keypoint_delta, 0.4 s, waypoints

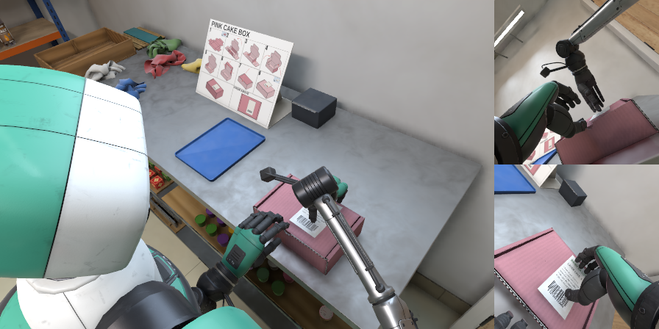R 109 618 454, -1 100 0, 45 0 89, 59, tips 15 13 124, 21 91 125, 4 83 127, -12 75 122, -28 78 109. L 11 603 376, 67 39 63, -29 92 -26, 36, tips 15 -21 125, 21 -73 126, 4 -72 125, -12 -71 121, -27 -73 110. Base. Camera 1510, -7 71 70, 99 10 0

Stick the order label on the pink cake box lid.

R484515500507500514492500484t500504500i500485500m500492499r500500500l500500500 L467490502499511491505504495t500503500i500498500m500498500r500496500l500496500 B500500500
